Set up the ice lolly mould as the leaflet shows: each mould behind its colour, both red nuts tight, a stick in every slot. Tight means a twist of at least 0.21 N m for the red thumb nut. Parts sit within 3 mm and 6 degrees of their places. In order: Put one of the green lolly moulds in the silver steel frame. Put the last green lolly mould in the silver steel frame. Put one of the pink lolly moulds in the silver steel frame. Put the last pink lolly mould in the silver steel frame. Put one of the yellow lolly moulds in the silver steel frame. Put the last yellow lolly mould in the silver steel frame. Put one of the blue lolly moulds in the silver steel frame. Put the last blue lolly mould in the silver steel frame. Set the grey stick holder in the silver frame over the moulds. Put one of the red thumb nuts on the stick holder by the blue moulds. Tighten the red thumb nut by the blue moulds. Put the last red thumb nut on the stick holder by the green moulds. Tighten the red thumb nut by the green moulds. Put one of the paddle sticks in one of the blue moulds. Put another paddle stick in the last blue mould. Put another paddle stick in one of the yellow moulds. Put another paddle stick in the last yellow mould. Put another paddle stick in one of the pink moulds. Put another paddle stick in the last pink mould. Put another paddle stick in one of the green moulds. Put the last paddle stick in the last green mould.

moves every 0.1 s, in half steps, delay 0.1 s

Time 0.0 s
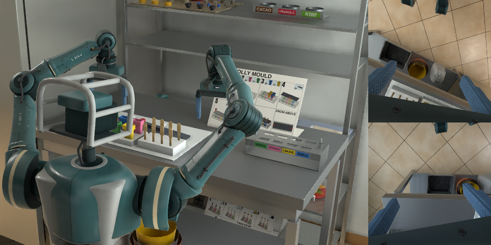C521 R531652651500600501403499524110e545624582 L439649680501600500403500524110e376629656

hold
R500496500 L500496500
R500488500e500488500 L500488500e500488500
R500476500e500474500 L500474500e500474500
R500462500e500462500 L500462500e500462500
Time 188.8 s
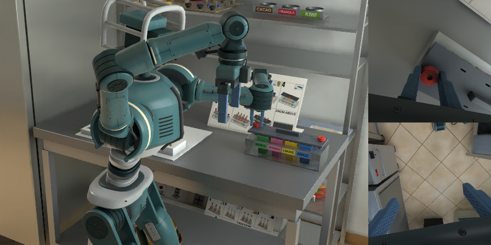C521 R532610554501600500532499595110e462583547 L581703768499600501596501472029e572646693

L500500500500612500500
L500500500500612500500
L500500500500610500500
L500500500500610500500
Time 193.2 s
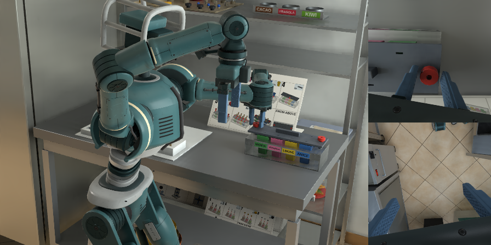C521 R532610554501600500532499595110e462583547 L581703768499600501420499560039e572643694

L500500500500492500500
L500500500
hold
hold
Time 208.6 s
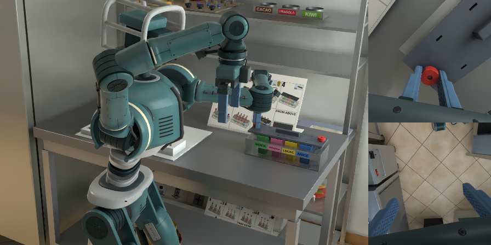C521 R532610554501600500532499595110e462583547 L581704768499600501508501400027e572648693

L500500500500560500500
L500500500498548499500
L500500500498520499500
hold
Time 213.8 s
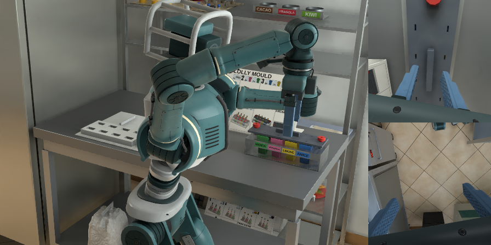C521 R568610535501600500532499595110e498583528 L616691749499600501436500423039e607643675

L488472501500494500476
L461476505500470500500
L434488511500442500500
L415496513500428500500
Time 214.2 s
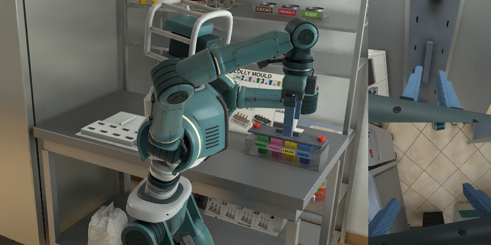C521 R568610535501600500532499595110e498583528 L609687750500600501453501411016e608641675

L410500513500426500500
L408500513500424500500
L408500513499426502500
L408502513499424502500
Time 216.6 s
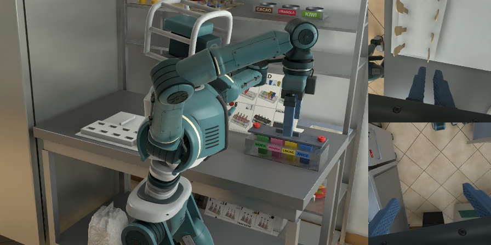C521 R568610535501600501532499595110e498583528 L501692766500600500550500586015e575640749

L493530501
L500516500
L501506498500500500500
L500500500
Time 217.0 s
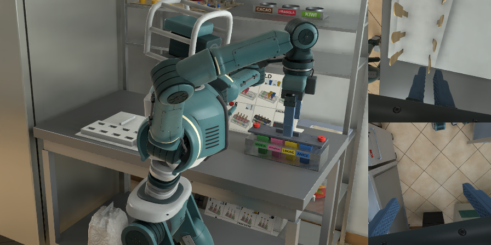C521 R568610535501600500532499595110e498583528 L499698766499600500549500587015e573640751

hold
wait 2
L503512499
L503524499499500502500
L501538498
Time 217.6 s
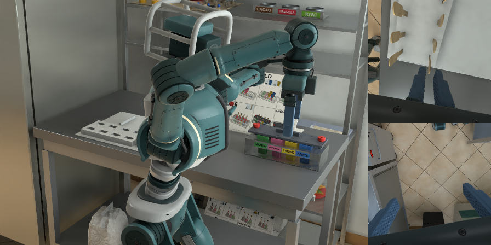C521 R568610535501600500532499595110e498583528 L499700766499600500549500587015e573640751

L500542500
L500536500
L500522500
L500510500
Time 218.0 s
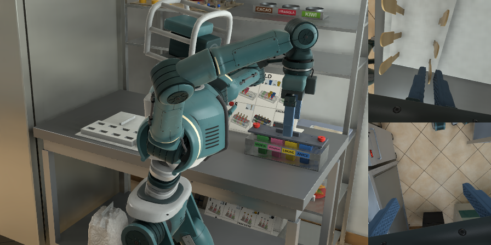C521 R568610535501600500532499595110e498583528 L499707766498600500549501587015e572640751

hold
hold
L500500500500500500485
hold
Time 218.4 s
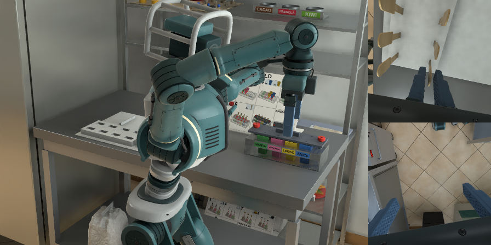C521 R568610535501600500532499595110e498583528 L499708766498600500549501587015e572640751

hold
hold
hold
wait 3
L500484500
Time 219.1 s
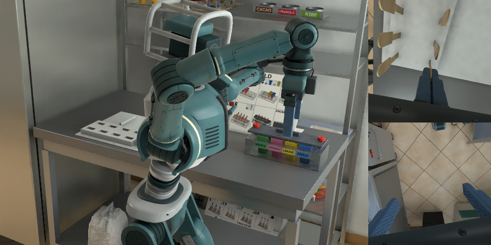C521 R568610535501600500532499595110e498583528 L499708766498600500549501587001e572640751

L500464500
L502434501e509510496
L504410500
L519398498
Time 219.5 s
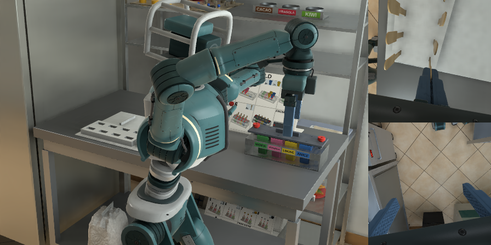C521 R568610535501600500532499595110e498583528 L499701766498600500549501587001e574640750

L539404495
L564420493
Re500500500 L585440487e560488448
L600464484e577468425
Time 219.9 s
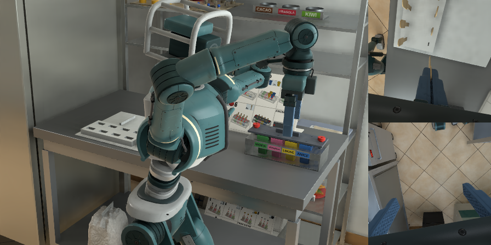C521 R568610535501600500532499595110e498583528 L507681765498600500549501587001e579642746

L609482484499500497500e582450405
L611494485e574448394
L609498484e566462390
L611500485
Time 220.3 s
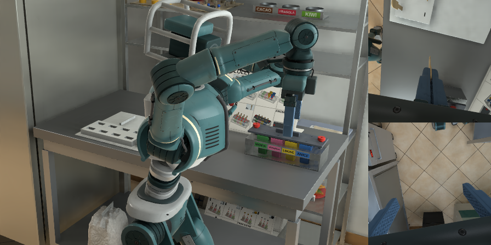C521 R568610535501600500532499595110e498583528 L529676762499600500549501587001e595633728

L609500484
L611500485e534498398
L611500485e524486400
L608498486e516492412
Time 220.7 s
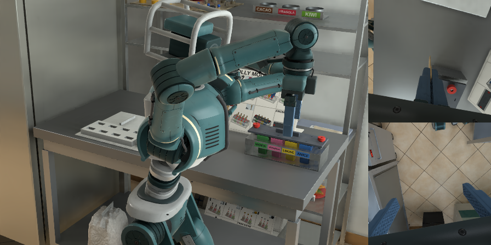C521 R568610535501600500532499595110e498582528 L555676758498600500549500587001e606631700

L608498486
L608500486
L611502485e501492433
L611500485e496480442
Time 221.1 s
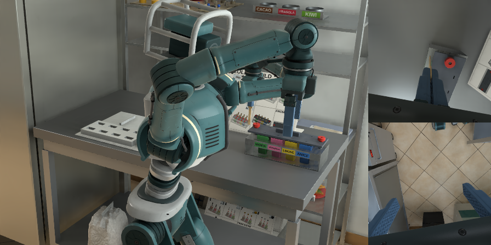C521 R568610535501600500532499595110e498582527 L575676756498600500549500587001e608632688

L611498485e495484453
L608498486e498502465
L611500485
L608500486
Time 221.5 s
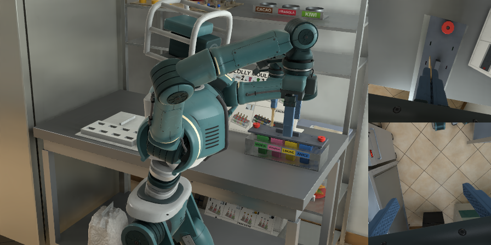C521 R568610535501600500532499595110e498583528 L598676752499600501549500587001e607630678

L609500484
L608500486
L604502486
L583514491
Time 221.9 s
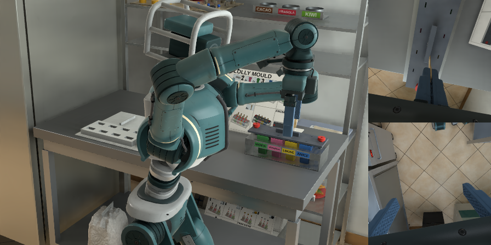C521 R568610535501600500532499595110e498583528 L622676749499600501549500587001e607632676

L561528495
L534532499
L513526500
L502514501
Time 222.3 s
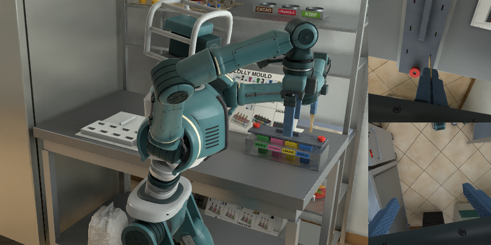C521 R568610535501600500532499595110e498583528 L635681747499600501549500587001e607634678

hold
hold
L500502500
L500504500
L500510500
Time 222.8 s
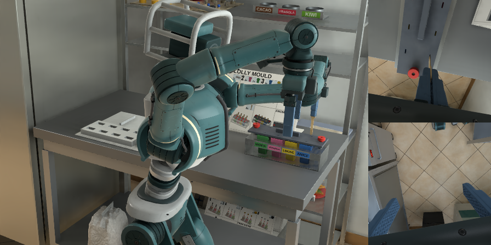C521 R568610535501600500532499595110e498583528 L636683747500600501549500587001e608635678

L500514500
L500512500
hold
L500500500
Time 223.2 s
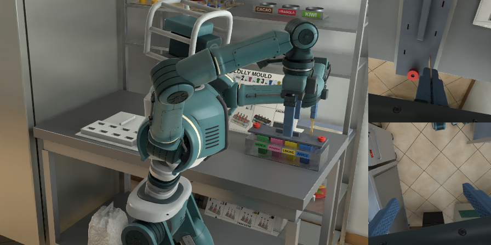C521 R568610535501600500532499595110e498583528 L636685747500600501549500587001e608636678

hold
L500502500
L500512500
L500526500
L500546500
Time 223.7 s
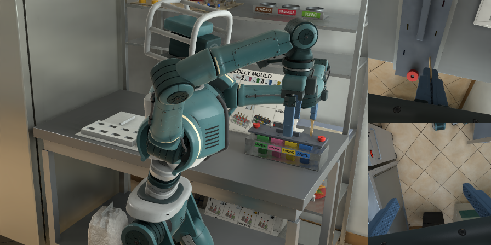C521 R568610535501600500532499595110e498583528 L636687747500600501549500587001e608637678

L499562502
L499562502
L499550502
L500534500
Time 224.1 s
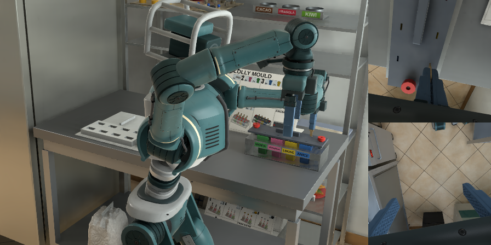C521 R568610535501600500532499595110e498583528 L636698748500600500549500587001e608642678

L500520500
L500510500
L499504502502500501514
L499502502502500501513
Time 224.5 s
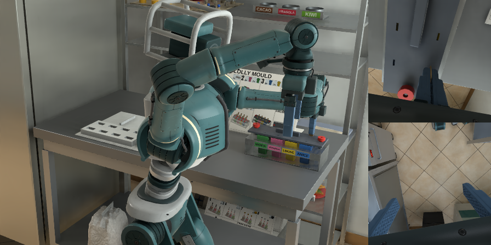C521 R568610535501600500532499595110e498583528 L636702748500600501549500587002e608645678

L500500500
hold
hold
hold
L500484500
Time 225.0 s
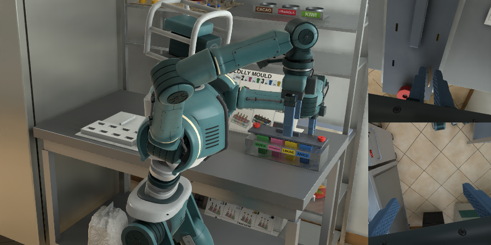C521 R568610535501600500532499595110e498583528 L636702748499600501549499587014e608645678

L496464500
L478448500
L451444499
L421462500
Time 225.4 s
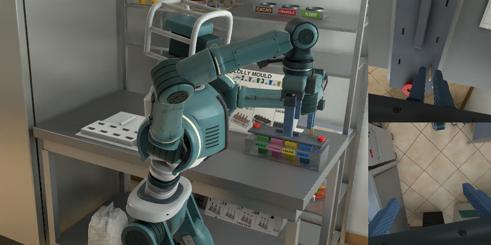C521 R568610535501600500532499595110e498583528 L631693748500600501549499587014e608640676

L398486502
L388500503
L386502502
L385502502
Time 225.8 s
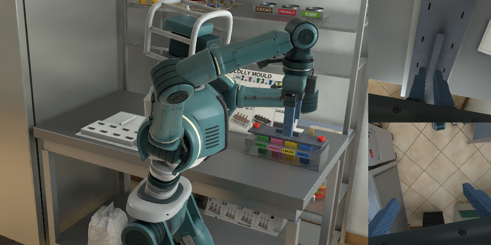C521 R568610535501600500532499595110e498583528 L611691748500600501549499587014e607639673

L385502502
L384500503
L385500504
L384502503
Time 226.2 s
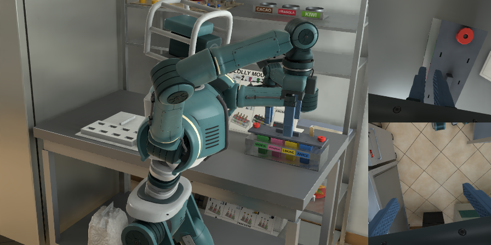C521 R568610535501600500532499595110e498583528 L587691748500600501549499587014e607639675

L384502503
L385500504
L385500504
L386502502
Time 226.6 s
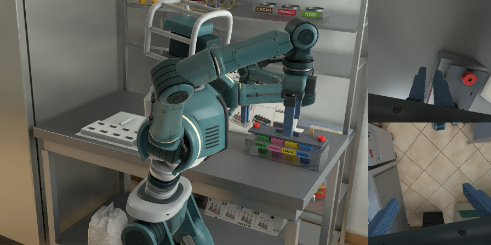C521 R568610535501600500532499595110e498583528 L563691749499600501549499587014e608638686

L385502502e486502603
L386500502
L385500504
L386500502
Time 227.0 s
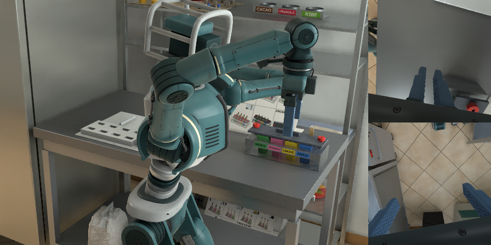C521 R568610535501600500532499595110e498582527 L536691750499600501549500587014e603637714

L384500503
L386502502
L386502502
L386500502
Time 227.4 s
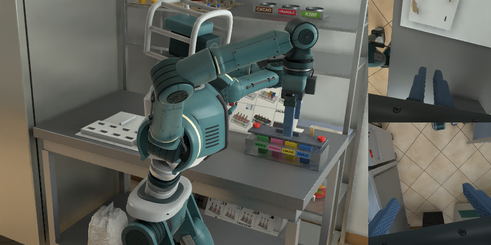C521 R568610535501600501532499595110e498582527 L512691750499600500549500587014e587636739

L388502503
L406512504
L429522502
L462526501
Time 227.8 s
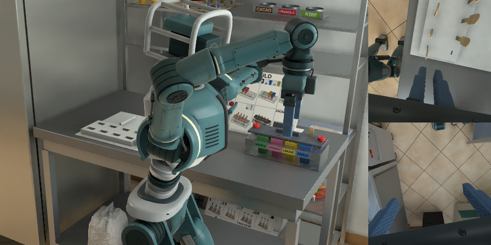C521 R568610535501600501532499595110e498582527 L492694750499600500549500587014e568638754

L485524499
L497514501
hold
hold
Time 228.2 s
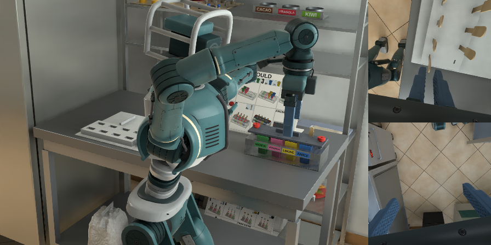C521 R568610535501600500532499595110e498582527 L490697750499600500549500587014e566639755

hold
L501514498
L501528498
L501542498498500499500
L500546500
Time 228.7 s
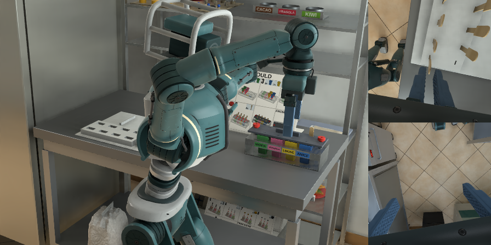C521 R568610535501600500532499595110e498582527 L490700750499600500549500587014e566639755

L500538500
L500524500
L500512500
hold
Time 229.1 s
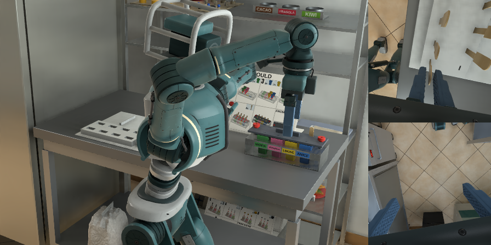C521 R568610535501600500532499595110e498582527 L490707750499600499549501587014e564639756

hold
L500498500500500500486
L500500500
hold
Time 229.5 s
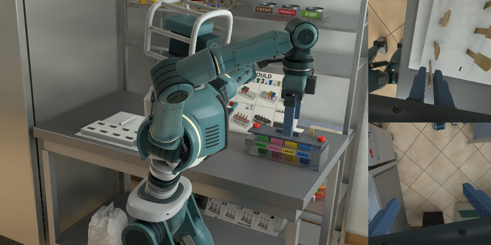C521 R568610535501600500532499595110e498582527 L490708750499600499549501587006e564639756

hold
hold
hold
L500486500
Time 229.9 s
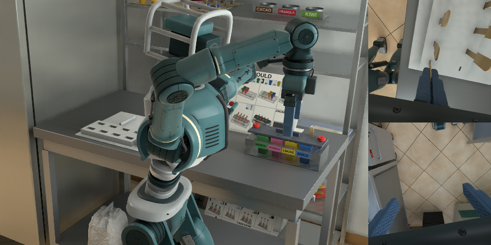C521 R568610535501600500532499595110e498582527 L490708750499600500549501587001e564639756

L500464500
L502434501
L507410499
L521398498
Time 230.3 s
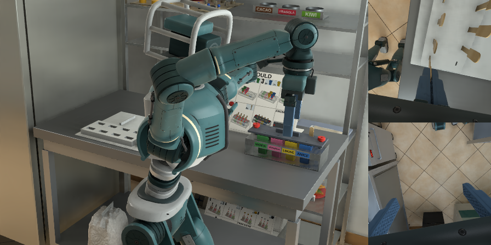C521 R568610535501600500532499595110e498582527 L491698750499600499549501587001e566639755

L538400497
L562418493e552504468
L586440490e572512452
L603466488e591502428
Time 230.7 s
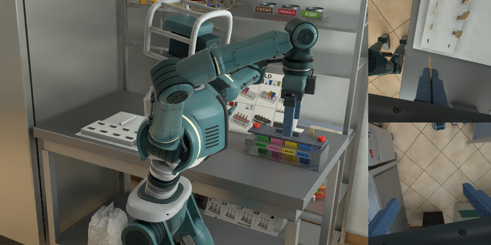C521 R568610535501600500532499595110e498582527 L500679749499600500549501587001e573638751

L608486486e602472402
L611496485e601460381
L611498485e588460368
L611498485e571480366
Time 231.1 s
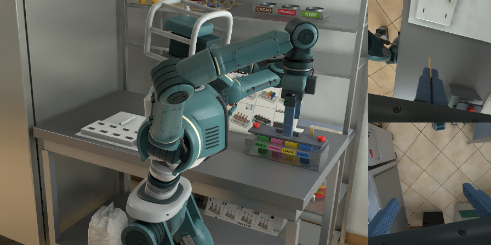C521 R568610535501600500532499595110e498583528 L523676746498600500549501587001e593635731

L611500485e556482360
L611500485e540496365
L611500485e525492369
L610498487e515496375
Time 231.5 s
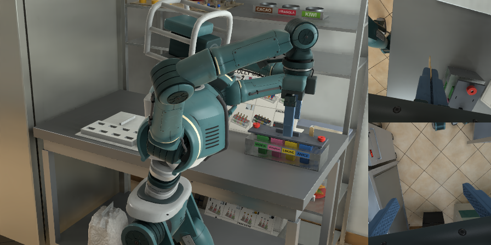C521 R568610535501600500532499595110e498583528 L546676743498600500549501587001e606632702

L613498486e503500389
L610500487e495488396
L610500487e489488411
L610498487e490504427
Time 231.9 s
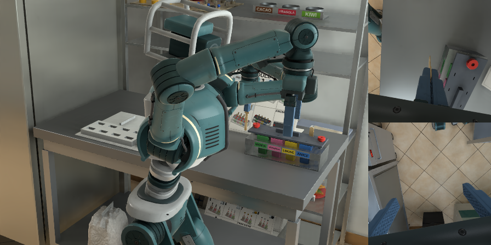C521 R568610535501600500532499595110e498582528 L570676741499600500549501587001e607631678

L610498487
L610500487
L610500487e488488462
L608500486e489478474
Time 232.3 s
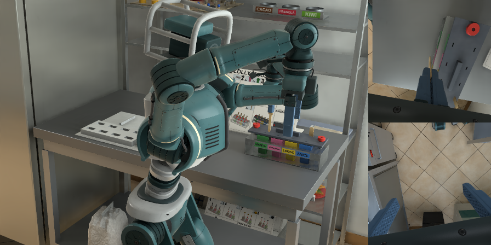C521 R568610535501600500532499595110e498583528 L596676737498600500549500587001e604632663

L610498487501500498500
L609500489
L605504489
L588514491
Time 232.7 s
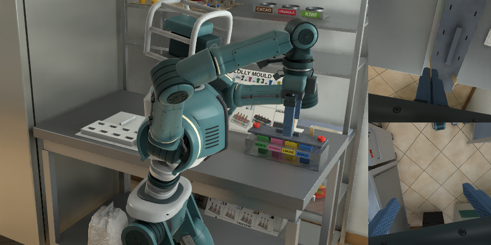C521 R568610535501600500532499595110e498583528 L616676735499600501549500587001e603631661

L564524494
L535528498
L513524500
L501514503
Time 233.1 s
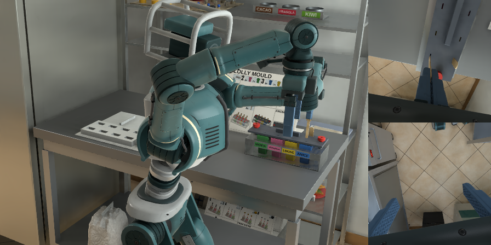C521 R568610535501600500532499595110e498583528 L628681733499600501549500587001e604634662

hold
hold
L500500500
hold
L500504500
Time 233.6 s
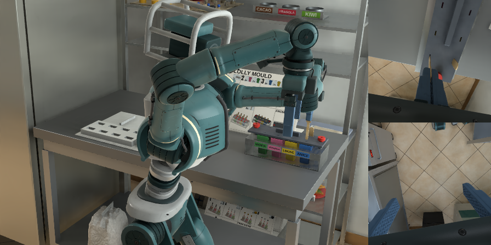C521 R568610535501600500532499595110e498583528 L628682733500600501549499587001e604635662

L500508500
L500514500
L500516500
hold
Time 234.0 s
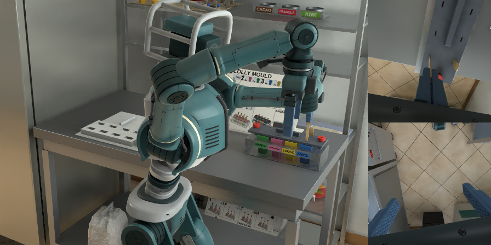C521 R568610535501600500532499595110e498583528 L628684733500600501549499587001e604636662

hold
L500500500
hold
L500502500
L500512500
L500526500
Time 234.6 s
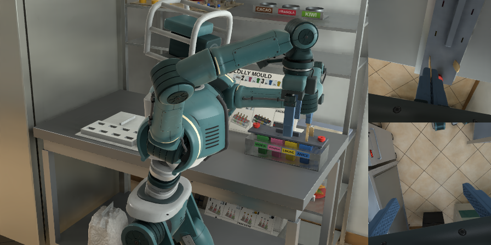C521 R568610535501600500532499595110e498583528 L628686733500600501549499587001e604637662

L500548500
L500562500
L499562502
L499550502
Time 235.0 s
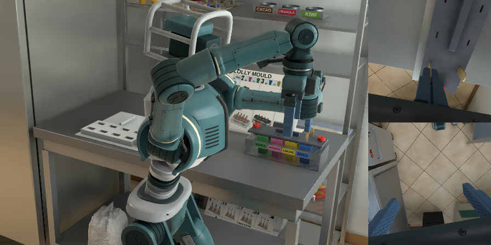C521 R568610535501600500532499595110e498583528 L628696733499600501549500587001e604641662

L500534500
L500520500
L500510500
L500504500500500500515
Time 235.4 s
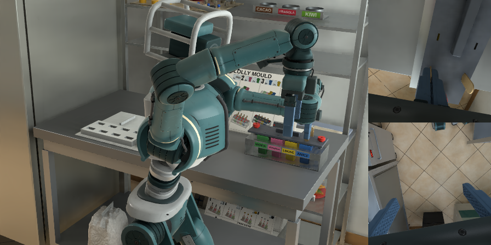C521 R568610535501600500532499595110e498583528 L628702734500600501549500587001e604645662

L500502500500500500513
hold
hold
hold
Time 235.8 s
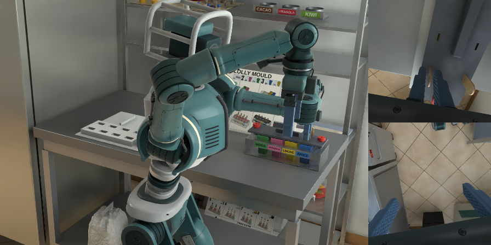C521 R568610535501600500532499595110e498583528 L628703734500600501549500587014e604645662

hold
L500484500
L500464500
L493436501
L478420504
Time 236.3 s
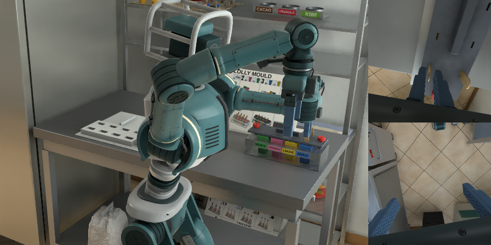C521 R568610535501600500532499595110e498583528 L628698734500600501549500587014e605644662

L446436513
L417466522
L398490528
L395498529
